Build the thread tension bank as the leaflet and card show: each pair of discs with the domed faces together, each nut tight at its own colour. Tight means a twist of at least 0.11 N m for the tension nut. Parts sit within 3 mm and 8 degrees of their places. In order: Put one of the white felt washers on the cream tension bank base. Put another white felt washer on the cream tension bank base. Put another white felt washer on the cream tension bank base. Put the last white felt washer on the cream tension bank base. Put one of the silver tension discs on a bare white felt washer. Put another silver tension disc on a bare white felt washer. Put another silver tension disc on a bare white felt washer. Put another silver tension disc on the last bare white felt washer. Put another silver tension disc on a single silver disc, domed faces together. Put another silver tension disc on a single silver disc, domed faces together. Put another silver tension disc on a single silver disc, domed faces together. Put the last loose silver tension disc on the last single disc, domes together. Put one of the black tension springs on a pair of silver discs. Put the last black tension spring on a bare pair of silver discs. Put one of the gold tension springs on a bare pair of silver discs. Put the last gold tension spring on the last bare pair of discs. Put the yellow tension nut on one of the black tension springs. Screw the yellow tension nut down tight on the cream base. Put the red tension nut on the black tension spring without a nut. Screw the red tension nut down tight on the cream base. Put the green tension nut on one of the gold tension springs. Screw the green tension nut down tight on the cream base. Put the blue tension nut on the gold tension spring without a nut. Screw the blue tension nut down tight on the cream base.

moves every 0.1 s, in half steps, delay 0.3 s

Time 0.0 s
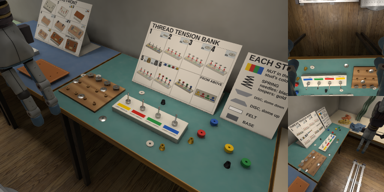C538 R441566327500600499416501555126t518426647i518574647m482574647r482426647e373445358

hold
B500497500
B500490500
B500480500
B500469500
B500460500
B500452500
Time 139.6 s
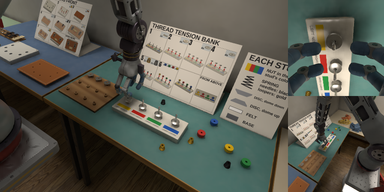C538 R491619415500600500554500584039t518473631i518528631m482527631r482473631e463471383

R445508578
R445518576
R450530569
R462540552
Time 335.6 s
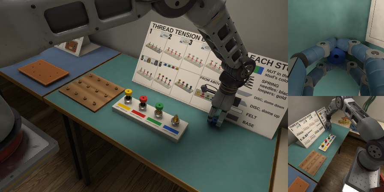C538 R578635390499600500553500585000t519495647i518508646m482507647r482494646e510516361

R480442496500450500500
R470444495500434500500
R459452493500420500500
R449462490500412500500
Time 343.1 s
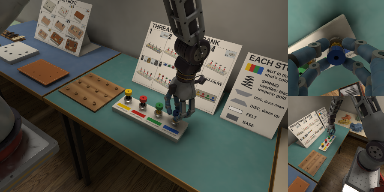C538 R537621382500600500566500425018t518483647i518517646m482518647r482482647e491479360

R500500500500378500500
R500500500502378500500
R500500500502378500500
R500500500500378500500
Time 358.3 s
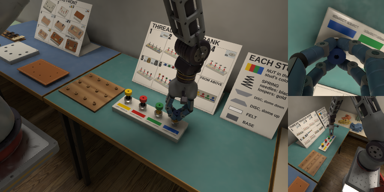C538 R537622382500600500410500544000t519495647i518508646m482507646r482495646e491479360

R502500500498622500500
R502500500498624500500
R502500500500624500500
R500500500500622500500
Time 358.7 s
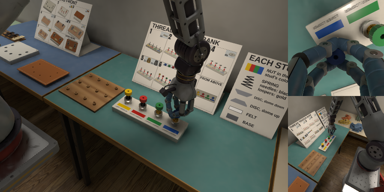C538 R537622382500600500467500594000t520500645i518506646m482507646r482495646e491479360

R500500500500622500500
R500500500500622500500
R500500500500622500500
R500500500498622502500
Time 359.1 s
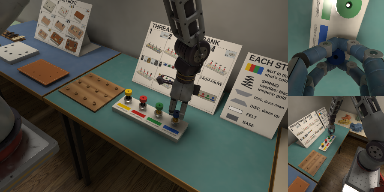C538 R537622382500600500552500585000t520500645i518506646m482507646r482495646e491479360

R500500500498622502500
R500500500500622500500
R500500500500624498500
R500500500500624500500
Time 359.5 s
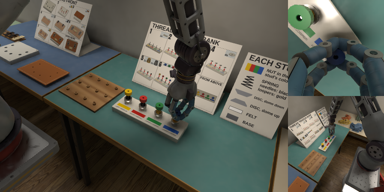C538 R537622382500600500599500513000t520500645i518506646m482507646r482495646e491479360

R502500502500622500500
R502500502498622500500
R502500502498622500500
R502500502500622500500
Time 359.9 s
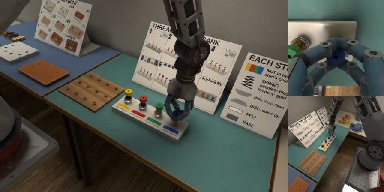C538 R537622382500600500564500423000t520500645i518506646m482507646r482495646e491479359

R502500500500622500500
R502500500498622500500i500478488
R502500500498622500500t499505497i500485492m500486493r500514492
R502500502498614498500t499493500i500499497m500500498r500500498
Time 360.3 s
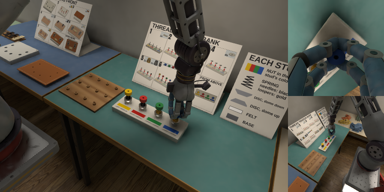C538 R536622382500600500492500400000t520500644i518507646m482507646r482495646e492479360

R502500500500574498500t499484502i500509500m500509500r500490500
R502500502500530500500t499483503i500512501m500511501r500488501
Rt498484503i500512502m500511502r500487502
R500500500t499494501i500508501m500507501
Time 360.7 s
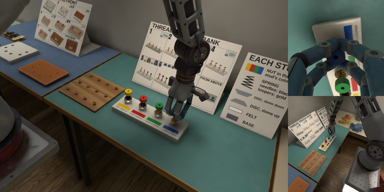C538 R537622382500600500425500434004t520490645i518510645m482511645r482491645e491480360

Rt499500500i500502500m500502500r500498500
Rt500502500i500499500m500499500r500501500
R500500500500474500500i500498500m500498500r500502500
R500500500502428500500t500501500
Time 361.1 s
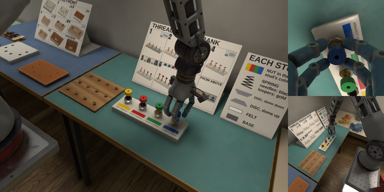C538 R537622382500600500424500435022t518481647i518519647m482519647r482481647e492480360

R500500500502396500500i500499500
R500500500502384500500
R500500500500382500500
R500500500500382500500
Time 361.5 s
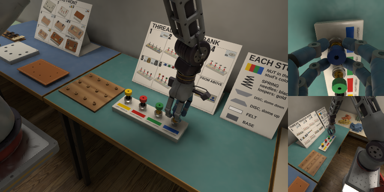C538 R537622382500600500459500409019t518483647i518517647m482517647r482483647e492480360

R500498500502384500500
R500498500502384500500
R500500500502382500500
R500502500502382500500
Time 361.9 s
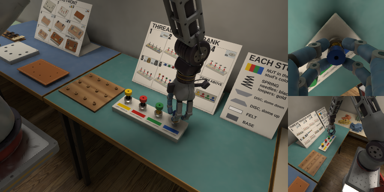C538 R537622382500600500542500409018t518483647i518517647m482517647r482483647e491480360

R500500500500384500500
R500498500500384500500
R500500500502382500500
R500500498502382500500
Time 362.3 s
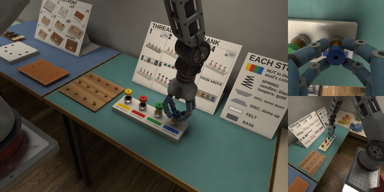C538 R537622382500600500596500472018t518483647i518517647m482517647r482483647e491480360

R500500500500384500500
R500500500500384500500
R500500500502382500500
R500500500502382500500
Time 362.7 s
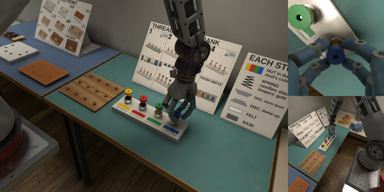C538 R537622382500600500584500554018t518483647i518517647m482517647r482483647e491479360

R500500500500384500500
R500500500500384500500
R500500500500382500500
R500500500500382500500
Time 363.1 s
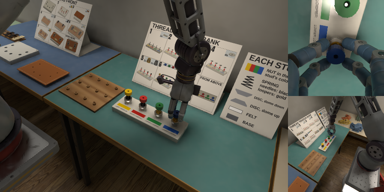C538 R537622382500600500515500599018t518483647i518517647m482517647r482483647e491479360

R500500502500382500500t500504500i500497500m500497500r500504500
R500498500502384500500t500506500i500495500m500495500r500505500
R500500500502408500500i500495500r500505500
R500500500500454500500t500506500i500495500m500495500r500505500
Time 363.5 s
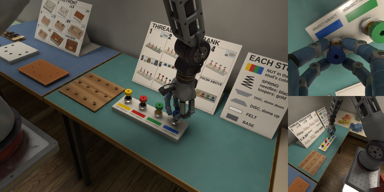C538 R537622382500600500435500576017t518484647i518517647m482517647r482484647e491479360

Rt500501500i500495500m500495500r500505500
Ri500495500m500495500r500505500
R500500500500500500500i500494500m500499500r500506500
Ri500493499
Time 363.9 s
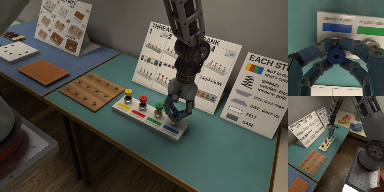C538 R537622382500600500410500543006t518489647i518512647m482511647r482489647e491479360

Rt500507497i500490496m500491496r500509496
R500502500500526500500t500512495i500484492m500484493r500515492
R500502500500572500500t500514495i500482491m500482492r500517491
R502502500500606500500
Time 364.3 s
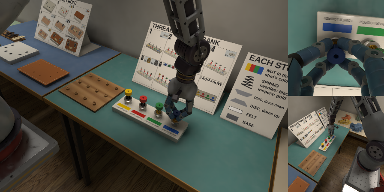C538 R537622382500600500411500545002t518491646i518509647m482508646r482493647e491479360

R502500500498616500500t499511495i500483491m500484492r500517491
R500500500498618500500t499512494i500480490m500481491r500519490
R500500500500618500500t499513493i500478488m500479489r500521488
R500500500500618500500t499514493i500477488m500478489r500522488
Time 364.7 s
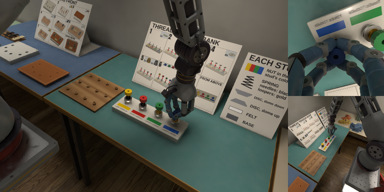C538 R537622382500600499465500593000t519494646i518507647m482506646r482494646e491480360

R500500500500618500500
R500500500498618500500
R500500500498620500500
R500500500500620500500
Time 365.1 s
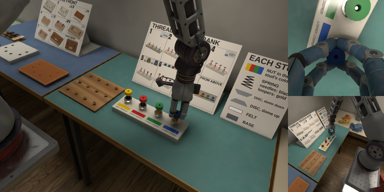C538 R537622382500600500538500592000t519494646i518506646m482506646r482494646e492479360

R500500500500618500500
R500500500500618500500
R500500500500618500500i500478488r500523488
R500500500500618500500t499512494i500480489m500481490r500521489
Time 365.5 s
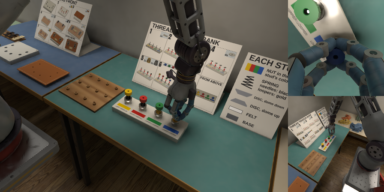C538 R537622382500600500598500521000t519495646i518506646m482506646r482494646e492480360

R500500502498620500500t499514493i500478488m500478489r500523488
R500500502498614500500m500478488
R500500502500600500500
R500500502500584500500
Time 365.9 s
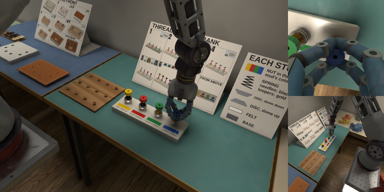C538 R537622382500600500580500439000t519494646i518505646m482506646r482495646e492480360

R502500502500570500500
R502500502500548500500
R502500502500524500500
Rr500520488
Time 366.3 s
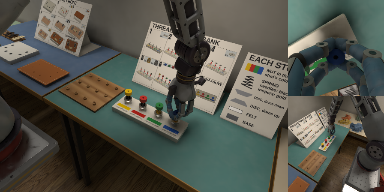C538 R537622382500600500539500408000t519494646i518505646m482507646r482497646e492480360

hold
Rm500476487
R502500502500492500500t499512493i500482490m500479489r500517490
R502500502500478500500t499502497i500495496m500492495r500503496
R502500502500468500500t499490500i500510500m500507499r500488500
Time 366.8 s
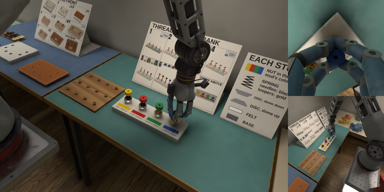C538 R536622382500600500529500404000t519494646i518505646m482508646r482497646e492480360

R502500502500468498500t499486501i500515501m500513500r500484501
R502498502500476498500t499486502i500517502r500482502
R502496502502488500500i500513501m500509501r500483502
Rt500498500i500504500m500503500r500494500
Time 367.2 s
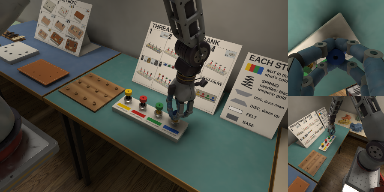C538 R536623382500600500544500410003t519489645i518508645m482510645r482494644e492480360

R500500500t500501500i500499500m500501501r500501500
hold
R500494500
R500480500
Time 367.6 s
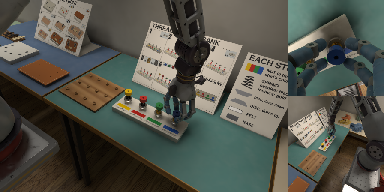C538 R537622382500600501551501414028t518479647i518522647m482520646r482477646e492479359

R500464500t500496500i500504500m500503500r500496500
R498450498t500493500i500507500m500507500r500493500
R497434494500496500500t500490500i500510500m500510500r500490500
R490422485500490500500t500489500i500511500m500511500r500489500
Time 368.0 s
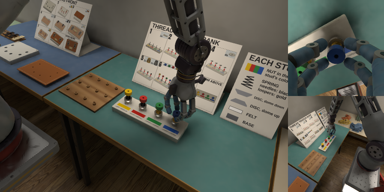C538 R537618382500600501551501414026t518479647i518521647m482521647r482479647e490477359

R483420474500486500500t500489500i500512500m500512500r500488500
R476426463498480500500t500489500i500512500m500512500r500488500
R473436459498478502500t500491500i500510500m500510500r500490500
R474450463500476502500
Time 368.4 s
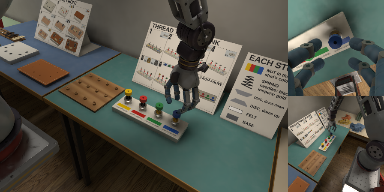C538 R535605380500600501555500416048t518468647i518531647m482531647r482469647e482466353

R479464469500478500500
R486476478500482500500
R491484487500490502500
R496494496500496502500
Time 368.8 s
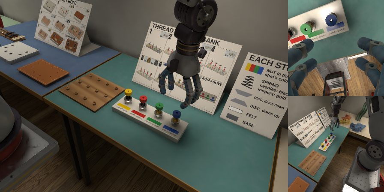C538 R530592371501600500569500428069t518457647i518542647m482542647r482458647e473457346

hold
hold
hold
hold
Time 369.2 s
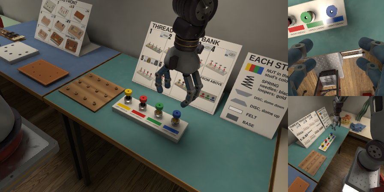C538 R528590370500600500573500431070t518457647i518543647m482543647r482457647e472456345

hold
hold
hold
hold
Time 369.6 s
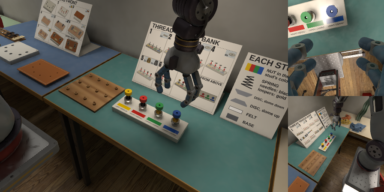C538 R528590370500600500572500431070t518457647i518543647m482543647r482457647e472456345

hold
hold
hold
hold
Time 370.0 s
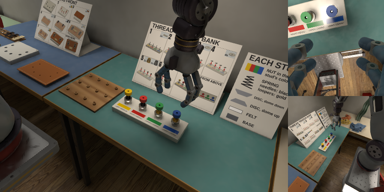C538 R528590370500600500572500431070t518457647i518543647m482543647r482457647e472456345

done
